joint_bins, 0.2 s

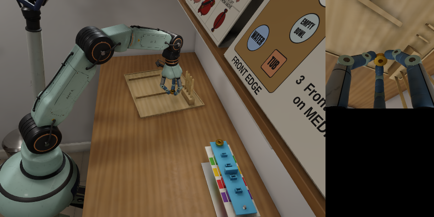R joints -31 26 73 -7 69 23, 494 277 65, 3 0 -100, 99 16 3, 22, tips 0 -17 146, 17 9 147, -18 10 147. Torso joints 129. Base. Camera 319 -726 756, 10 78 -62, 99 -13 0

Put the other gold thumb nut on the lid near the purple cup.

127 125 131 128 128 129 14 128 128 128 128 128 128 128 128 128 128 128 128 128
